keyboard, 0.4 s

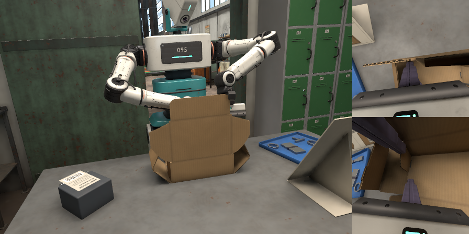R 148 442 892, 45 80 -40, -89 42 -18, 0. L 179 371 813, 2 96 -27, -98 -3 -19, 0. Base. Camera 460, -2 28 96, 100 6 0

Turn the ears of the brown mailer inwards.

R> a27 r15 w27 L> z5
